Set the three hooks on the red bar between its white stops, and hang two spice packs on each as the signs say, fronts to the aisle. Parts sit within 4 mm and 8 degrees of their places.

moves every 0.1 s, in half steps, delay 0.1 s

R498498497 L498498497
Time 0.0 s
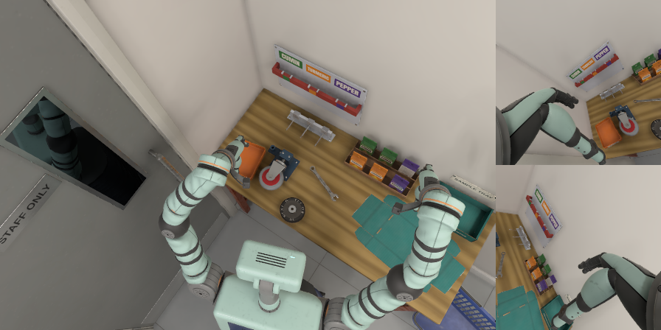C569 R574756322500600500526500596081t513490603i518589604m503590605e563776265 L459760350500600500474500403081t513510603i518411604m503411605e408772308

L499498498
Re508502502
R499500498e517500497 L499500498
Re522498493 Le486492509
R496498498e524498492 Le484490508
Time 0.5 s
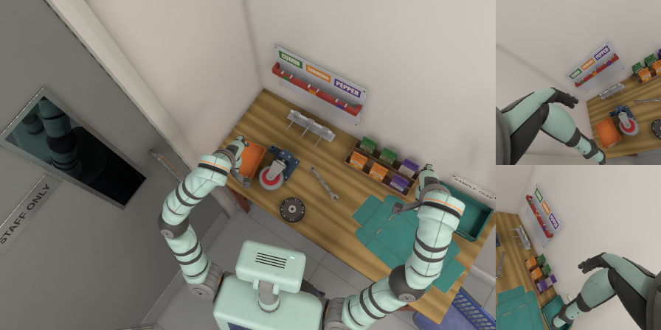C569 R574757322500600500527500596081t513490603i518589604m503590605e564776265 L459760350500600500474500403081t513510603i518411604m503411605e407771308

Re527496490 Le482486509
Re529494489 Le480486510
Re529492486 L497500499e479484508
R499500498e529490486 Le476480508
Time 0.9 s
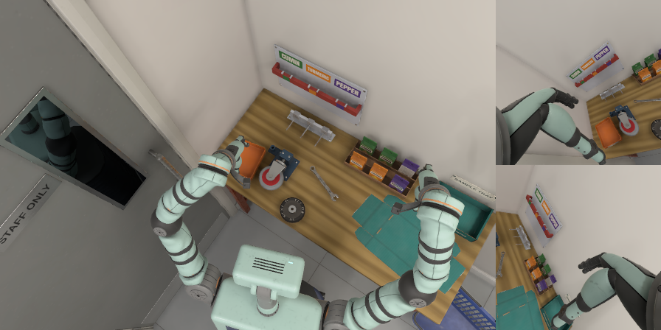C569 R574757322500600500527500596081t513490603i518589604m503590605e570775261 L459760350500600500474500403081t513510603i518411604m503411605e403768309

Re528488485 Le476478508
Re527486483 Le478478507
Re524484482 Le477476505
Re523482483 Le479474504
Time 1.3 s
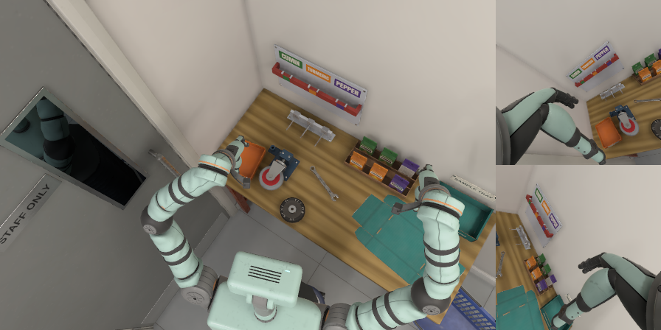C569 R574757322500600500527500596081t513490603i518589604m503590605e577772257 L459760350500600500474500403081t513510603i518411604m503411605e397763310

Re520482483 Le479474504
Re519480481 Le481474503
Re516478480 Le482474502
Re514478482 Le483474503
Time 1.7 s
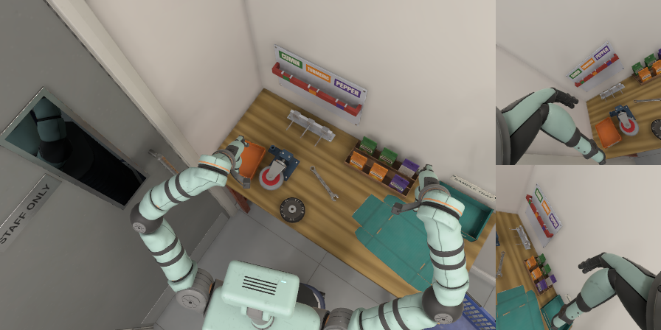C569 R574757322500600500527500596081t513490603i518589604m503590605e581768252 L459760350500600500474500403081t513510603i518411604m503411605e392757310

Re514478482 Le484474501
Re513478483 Le484474501
Re511476484 L498498497e487474501
Re510474482 Le487474501
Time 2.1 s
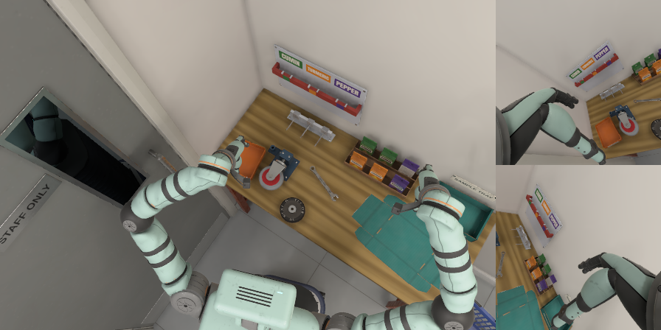C569 R574757322500600500527500596081t513490603i518589604m503590605e585762247 L459761350500600500474500403081t513510603i518411604m503411605e388751309

R498496497e510474482 Le487474501
Re508474483 Le488474500
Re508474486 Le489474502
Re508474486 L496496498e489474502
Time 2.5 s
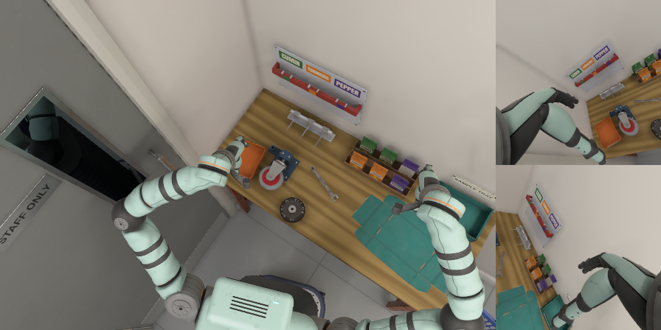C569 R574757322500600500527500596081t513490603i518589604m503590605e587757243 L459760350500600500474500403081t513510603i518411604m503411605e385745309

Re507472484 Le491472501
R496496498e504476488 Le493478500
Re504482491 Le494482501
R499496498e503486493 Le497486502
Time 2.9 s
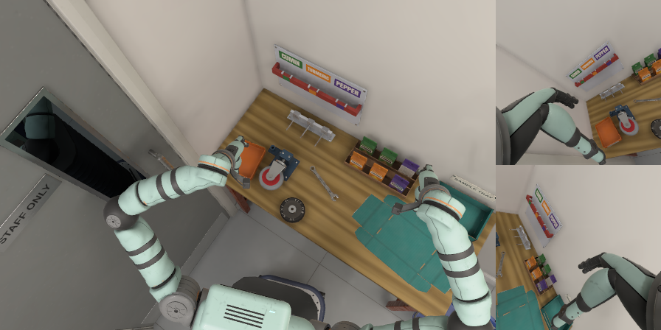C569 R574757322500600500526500596081t513490603i518589604m503590605e588751239 L459760350500600500474500403081t513510603i518411604m503411605e383739309

R499494498e501486494 L499494498e498488501
Re501490497 Le498492501
hold
hold
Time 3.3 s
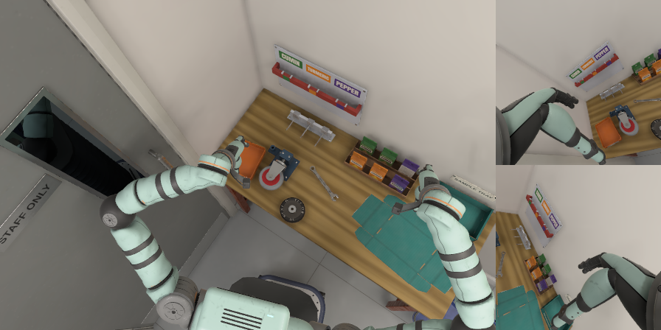C569 R574757322500600500527500596081t513490603i518589604m503590605e589748237 L459760350500600500474500403081t513510603i518411604m503411605e382736309

hold
hold
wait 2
Ri499500500m500492500
Ri497500500m500471494
